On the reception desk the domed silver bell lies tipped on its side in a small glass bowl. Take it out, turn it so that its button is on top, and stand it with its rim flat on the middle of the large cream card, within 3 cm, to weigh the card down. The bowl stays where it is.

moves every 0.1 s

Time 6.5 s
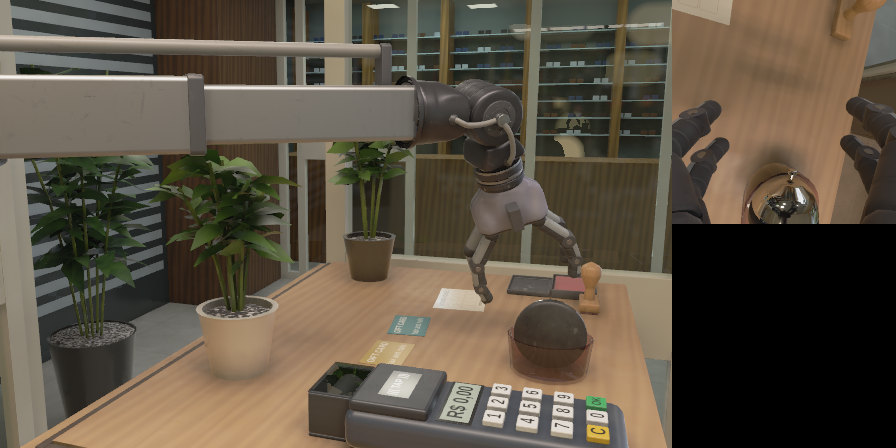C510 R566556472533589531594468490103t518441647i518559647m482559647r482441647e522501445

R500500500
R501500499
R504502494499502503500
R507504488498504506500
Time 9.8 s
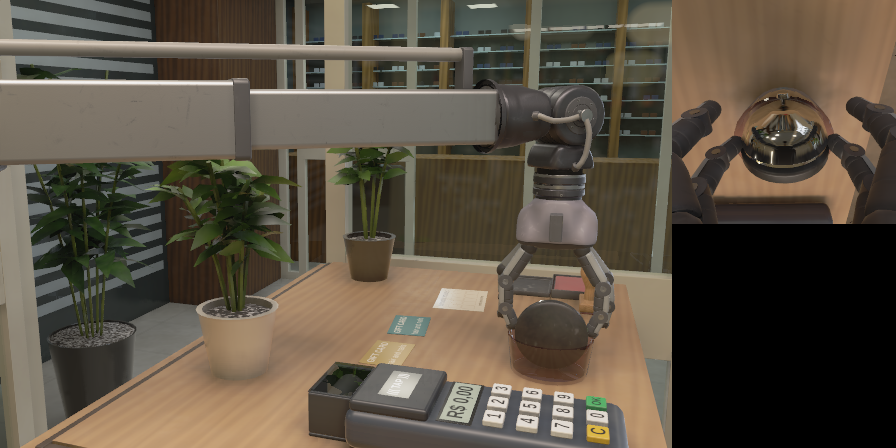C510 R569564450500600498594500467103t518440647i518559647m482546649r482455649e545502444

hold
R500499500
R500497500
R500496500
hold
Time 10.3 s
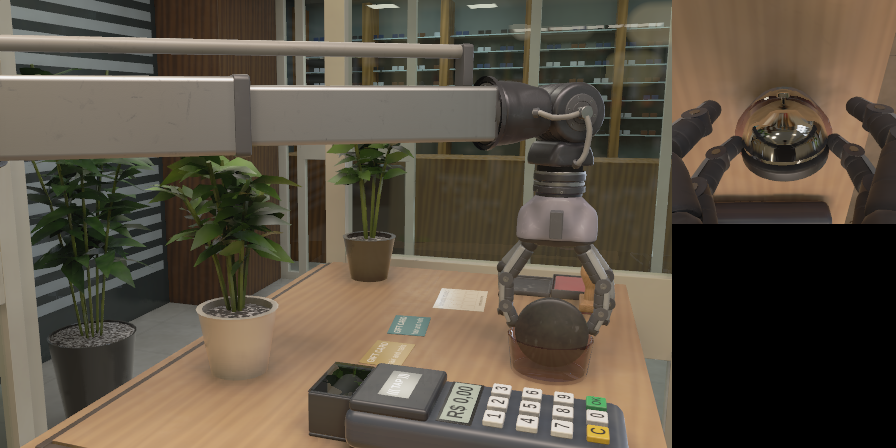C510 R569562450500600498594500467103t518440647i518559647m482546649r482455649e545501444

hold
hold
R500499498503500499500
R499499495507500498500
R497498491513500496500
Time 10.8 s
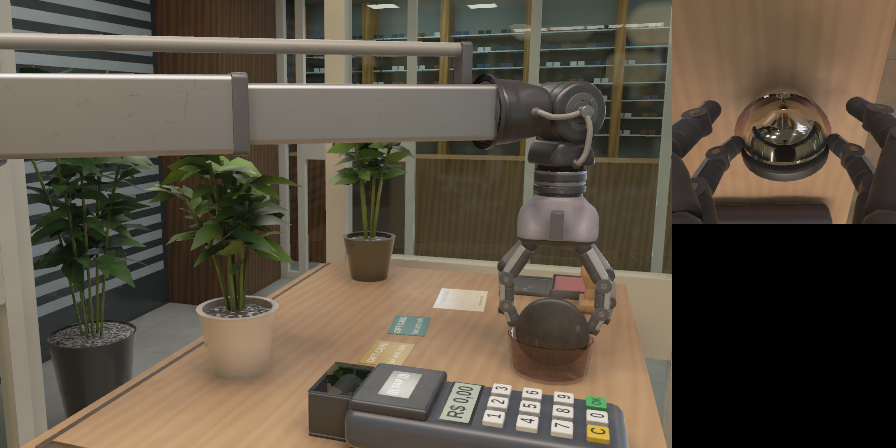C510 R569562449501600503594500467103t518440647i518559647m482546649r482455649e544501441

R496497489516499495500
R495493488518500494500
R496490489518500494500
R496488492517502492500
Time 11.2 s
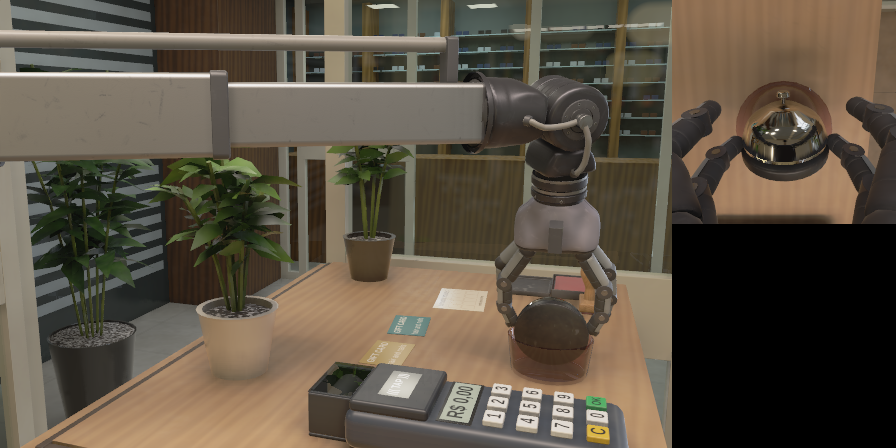C510 R567560446509596527594500467103t518440647i518559647m482546649r482455649e537501424

R496487497515504491500
R494486502515506489500
R495484504513508489500
R494484506512510489500
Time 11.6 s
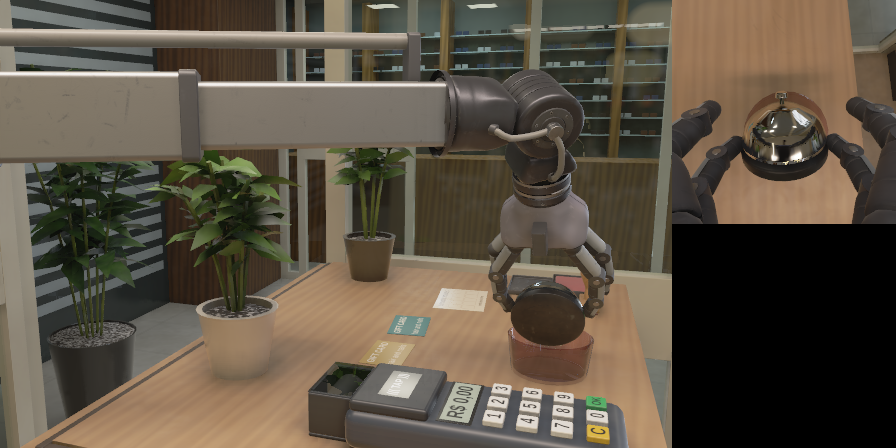C510 R566554446525586544591494459103t518440647i518559647m482546649r482455649e526501415

R495483509510512490500
R494486514508514491500
R495488520506517492500
R495491526504518493500
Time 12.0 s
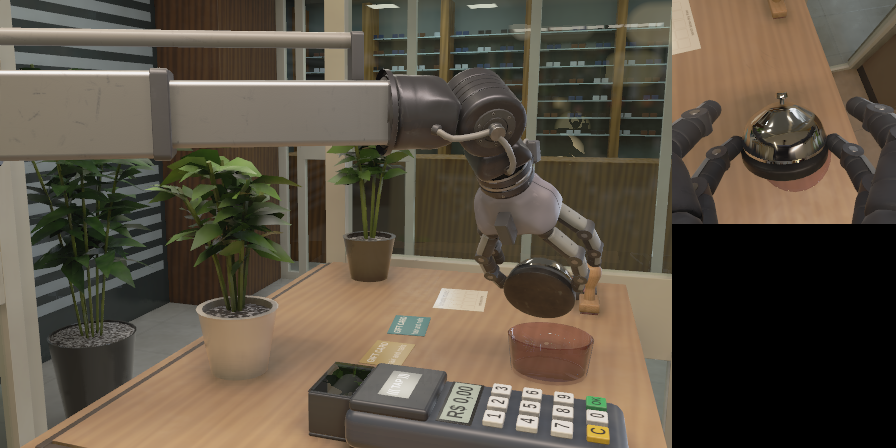C510 R564548452545576546580489441103t518440647i518559647m482546649r482455649e512501418

R495492531502518494500
R494491536501518494500
R494490540502517494500
R492488545504517493500
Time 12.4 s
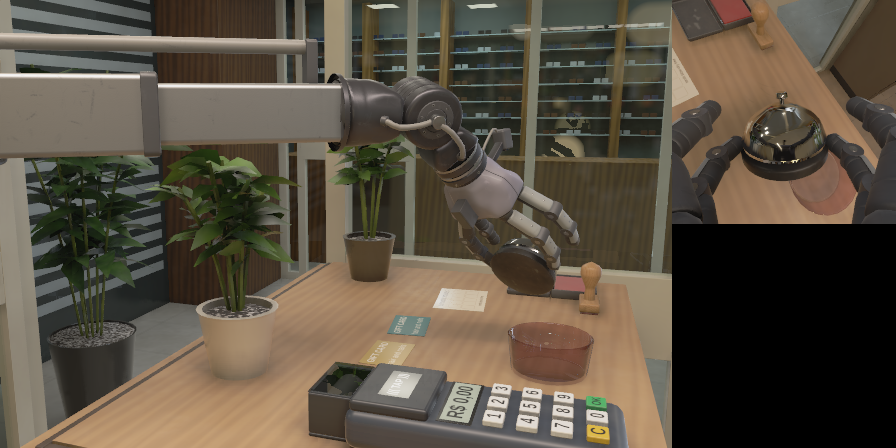C510 R563544466562571535562485423103t518440647i518559647m482546649r482455649e501501436

R491487548505516492500
R489485550506516491500
R488483551508516491500
R488483549509515492500
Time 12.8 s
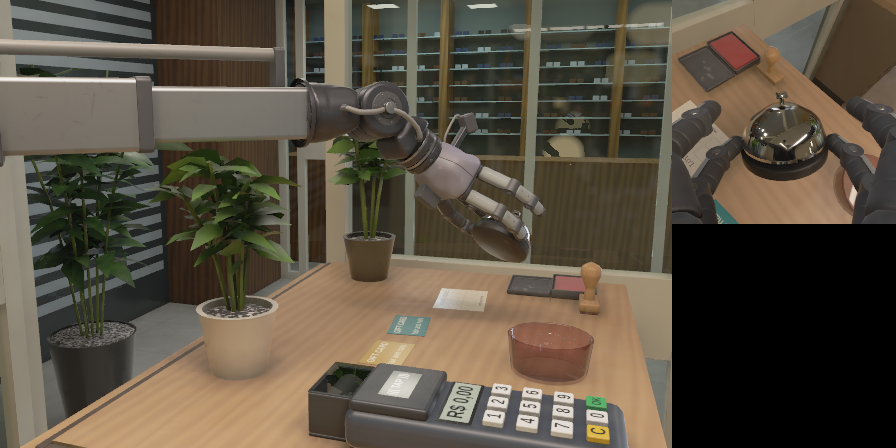C510 R559538485576560525541485410103t518440647i518559647m482546649r482455649e490501459

R489483548510515493500
R490483548510515493500
R490482548510514492500
R491482546508513492500
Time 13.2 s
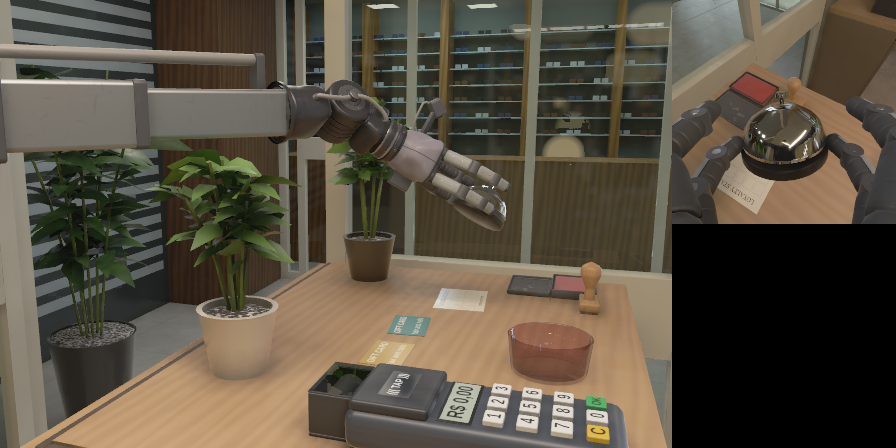C510 R555531505586549515520495402103t518440647i518559647m482546649r482455649e482501481

R491484543507511492500
R493487534505508494500
R495491522503506496500
R498495509501503498500
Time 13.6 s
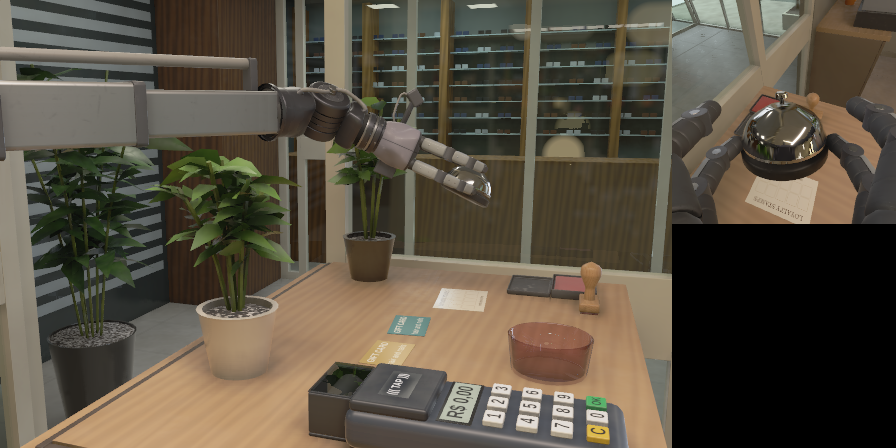C510 R552525519591540507507501400103t518440647i518559647m482546649r482455649e477501499

hold
R501499500
hold
R500500500
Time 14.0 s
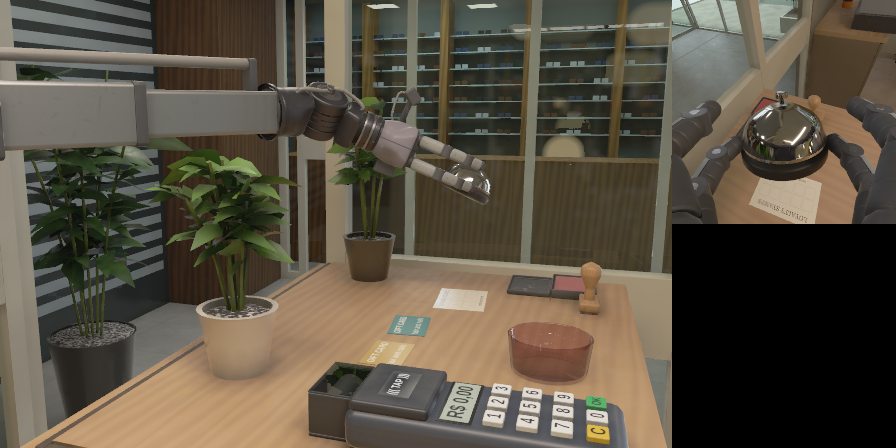C510 R552525520592539507507501400103t518440647i518559647m482546649r482455649e477501500

R499503500
R500508500e500508500
R500514500e500515500
R500520499e500519500
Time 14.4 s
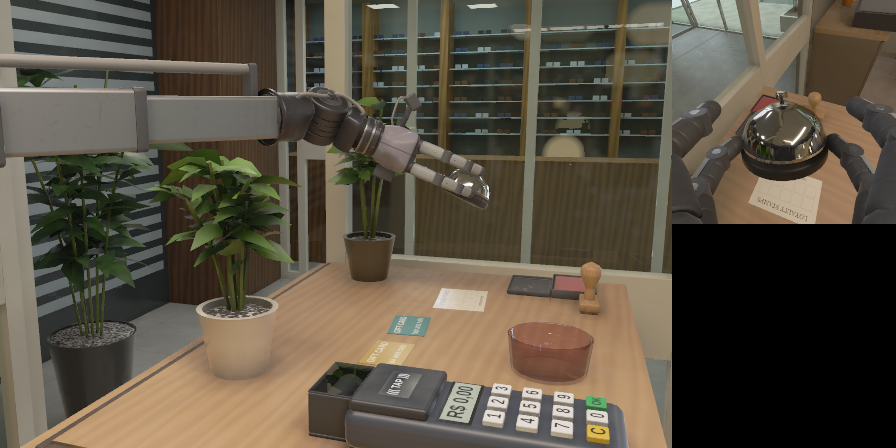C510 R552528520592539507507501400103t518440647i518559647m482546649r482455649e477504500

R500526499e501522500
R500529500e502523500
R500528500e501524501
R500527500e501523501
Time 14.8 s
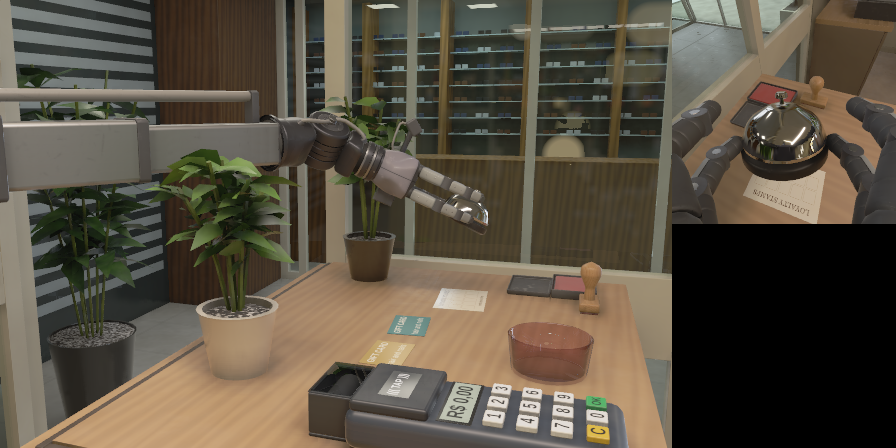C510 R552539520591541507507501400103t518440647i518559647m482546649r482455649e477514500

R500525500e500523500
R500527500e500523500
R500526500e500523500
R500527500e500523500
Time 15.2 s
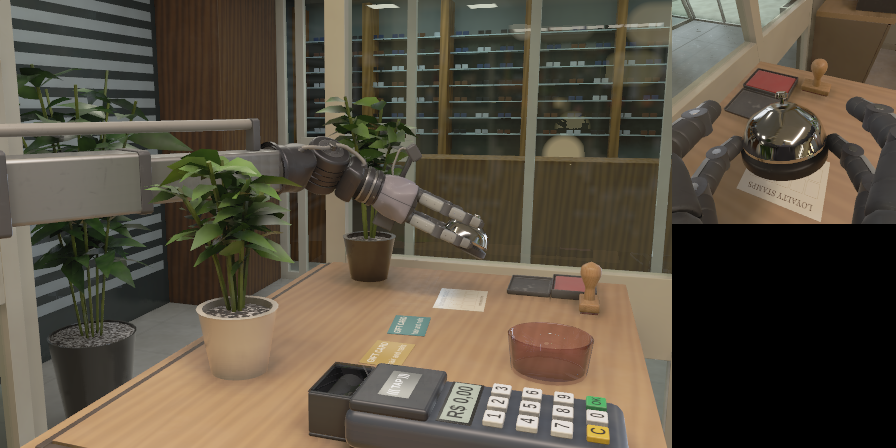C510 R552549520591541507507501400103t518440647i518559647m482546649r482455649e477523500

R500526500e500524500
R500526500e500524500
R499526500e500523500
R499526500e500523500
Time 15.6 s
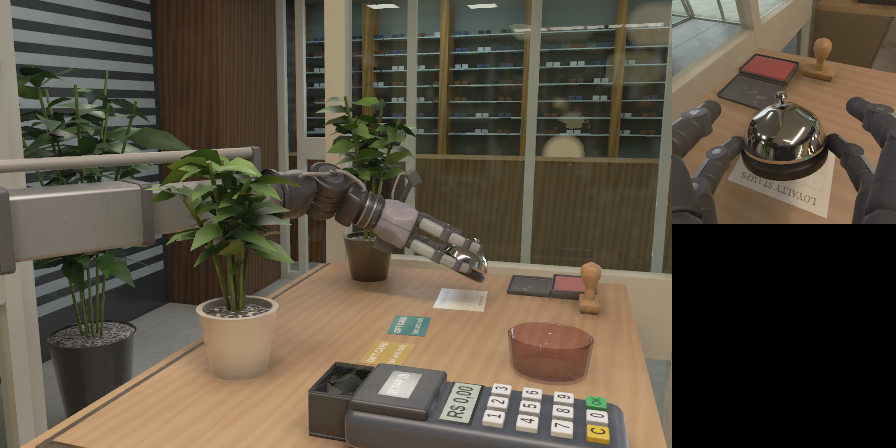C510 R552559520591541507507501400103t518440647i518559647m482546649r482455649e477533500

R500525500e500523500
R500525500e500523500
R500523500e499523500
R500518500e498522500
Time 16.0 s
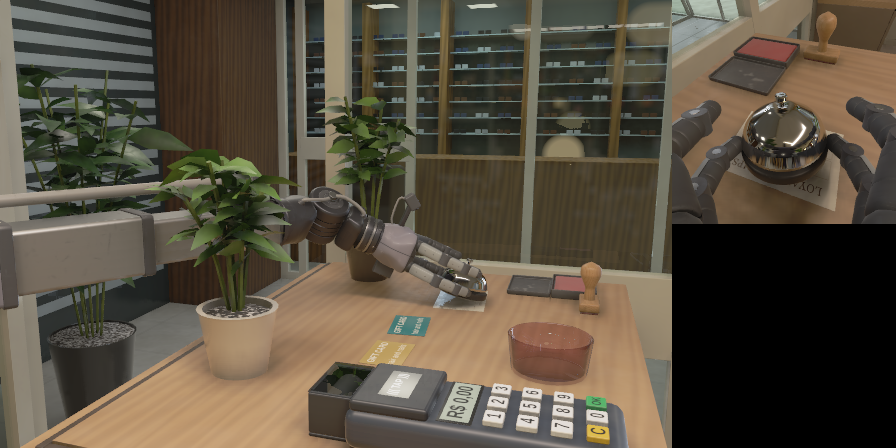C510 R552568520591540507507501400103t518440647i518559647m482545649r482456649e477543500

R500512500e499514500
hold
hold
R501504500
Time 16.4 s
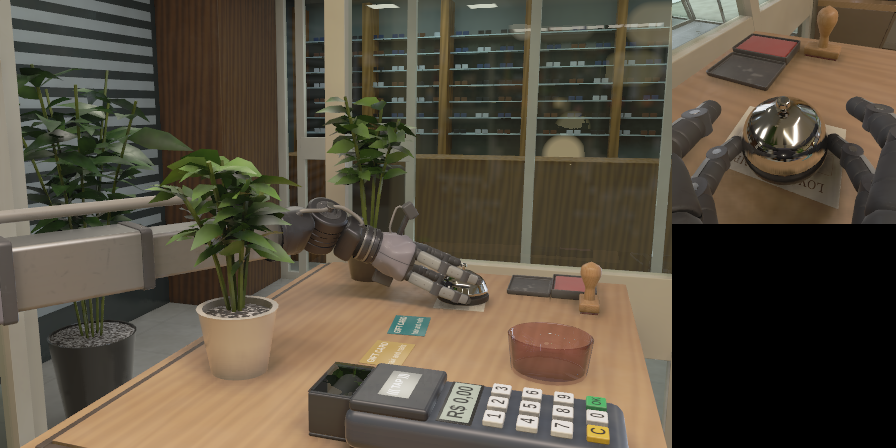C510 R552570520592538507507500400103t518440647i518559647m482545649r482456649e477547500

hold
hold
Rm500512500r500488500
Rm500517498r500483498
Rm500519497r500481497
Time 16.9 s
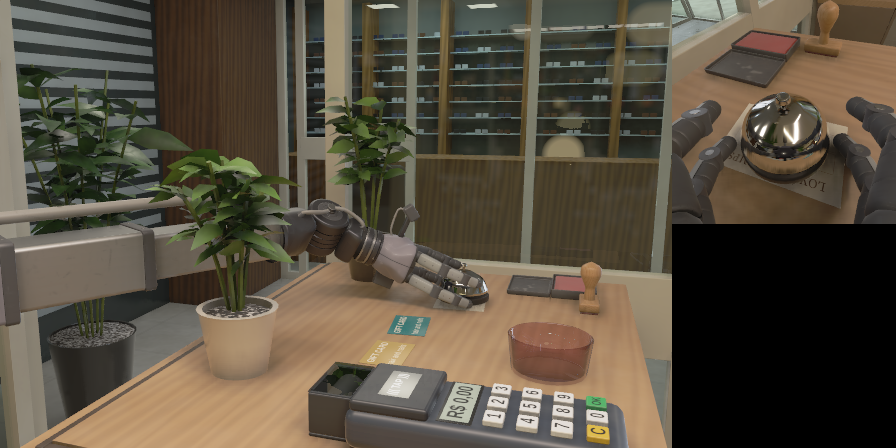C510 R552571520592539507507501400103t518440647i518559647m482557649r482444648e477547500

Rm500516497r500485497
Rm500505499r500494499
Rm500499500r500501500
Rm500496500
hold
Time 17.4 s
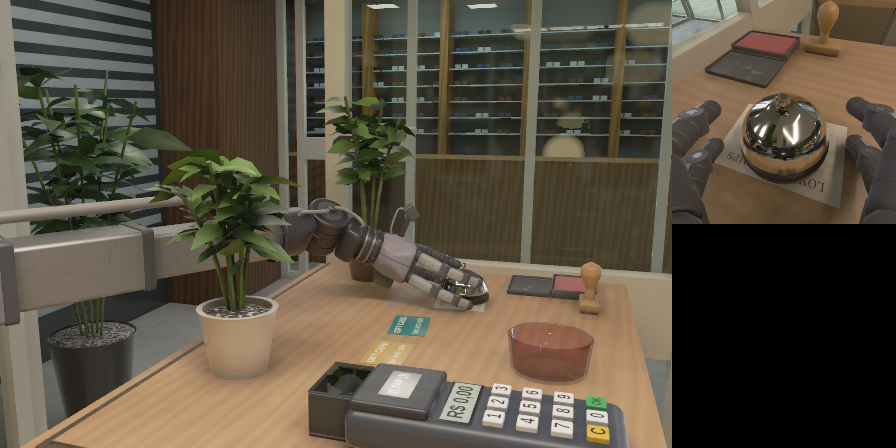C510 R552571520592539507507501400103t518440647i518559647m482564647r482436647e477547500

hold
hold
R500496500e500497500
R500490500e500491500
R500483500e500483500
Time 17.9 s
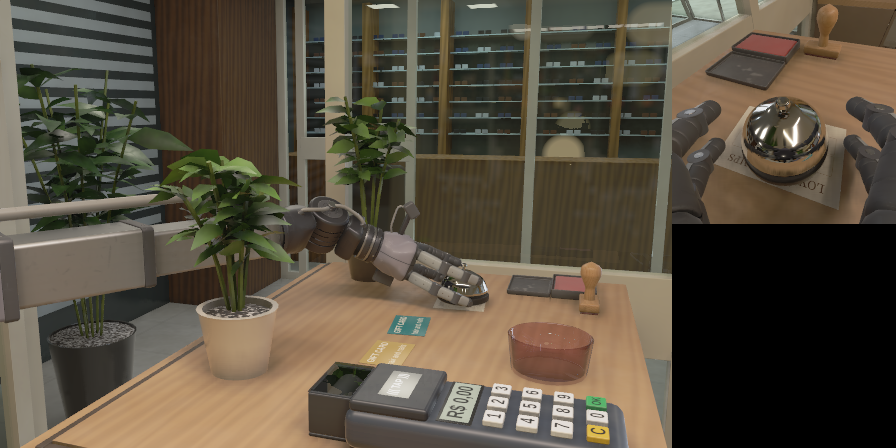C510 R552570520592539507507501400103t518440647i518559647m482562647r482437647e477545500

R500477500e499479500
R500471500e498476500
R500470500e498476500
R500471500e499477500
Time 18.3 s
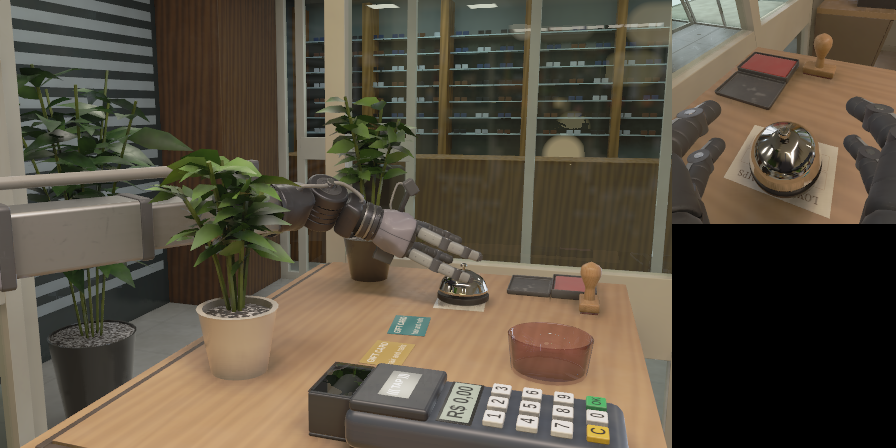C510 R552559520592538507507501400103t518440647i518559647m482562647r482437647e477536500

R500473500e499477500
R500474500e500476500
R500474500e500476500
R500473500e500477500
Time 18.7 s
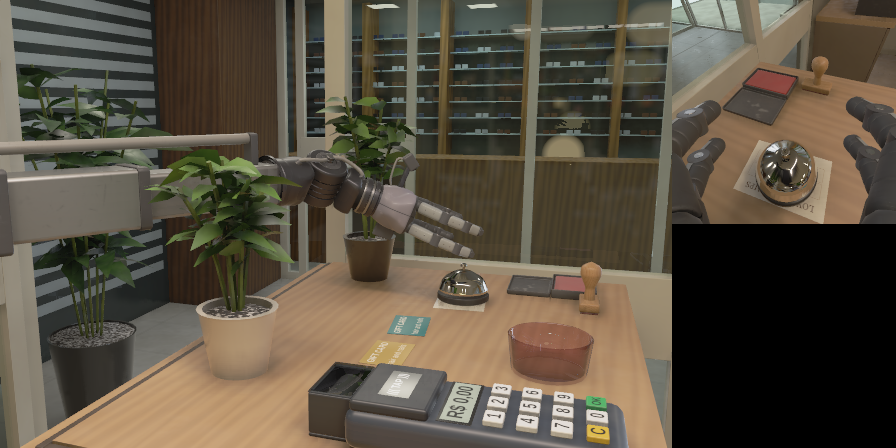C510 R552549520592538507507501400103t518440647i518559647m482562647r482437647e477526500

R500473500e499476500
R500474500e500477500
R500476500e500476500
R500481500e501477500
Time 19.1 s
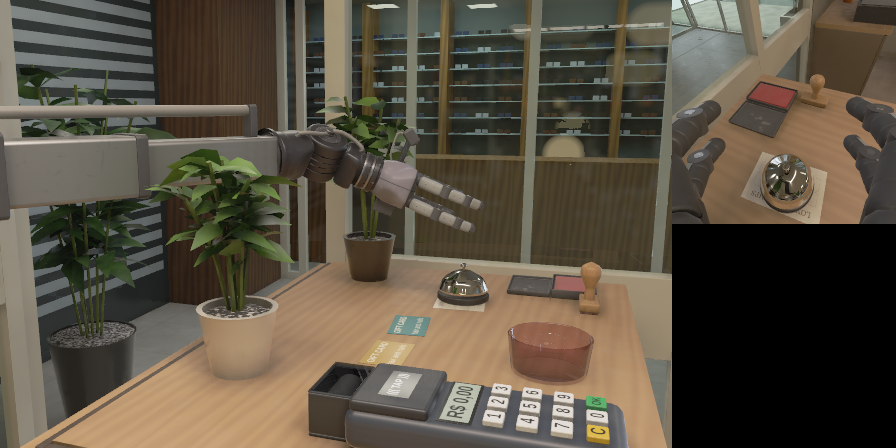C510 R552539520592538507507501400103t518440647i518559647m482562647r482437647e477516500

R500487500e501484500
hold
hold
hold
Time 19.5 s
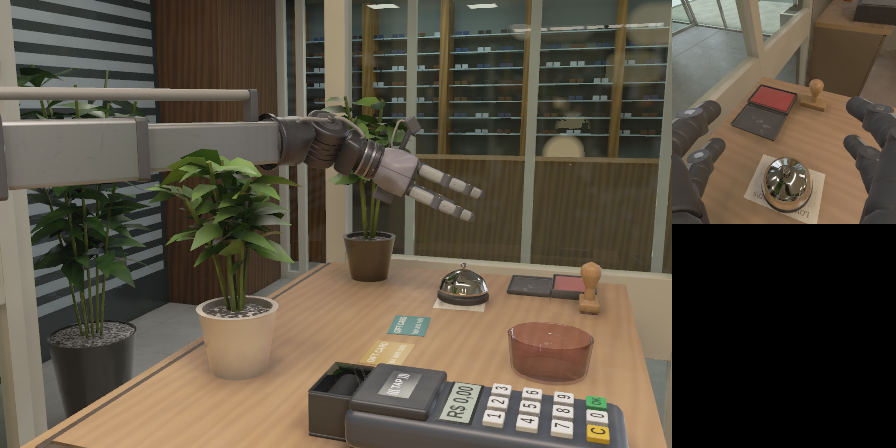C510 R552536520592539507507501400103t518440647i518559647m482562647r482437647e477512500

hold
hold
hold
hold
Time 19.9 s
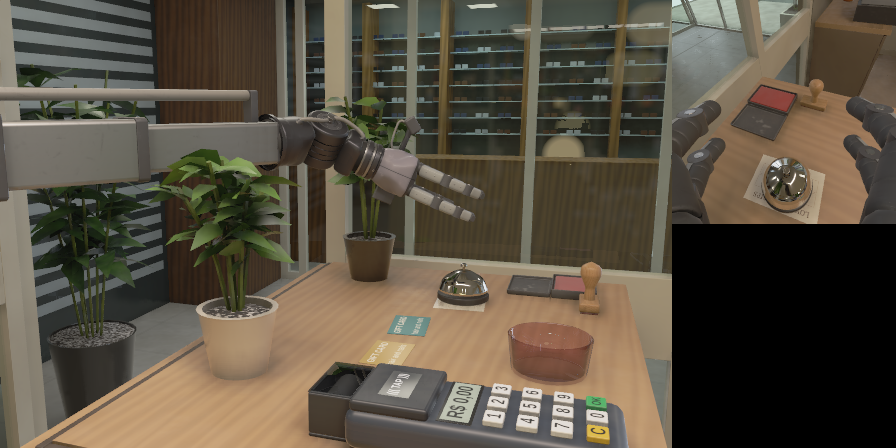C510 R552536520592539507507501400103t518440647i518559647m482562647r482437647e477512500

hold
hold
hold
hold
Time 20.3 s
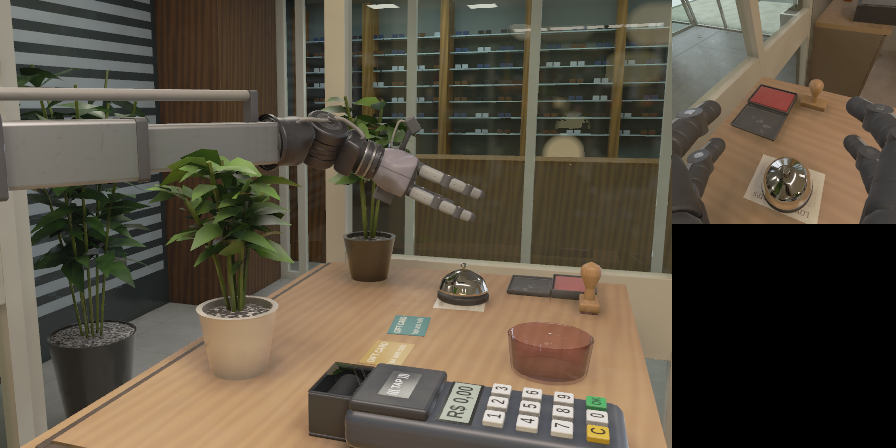C510 R552536520592539507507501400103t518440647i518559647m482562647r482437647e477512500

done
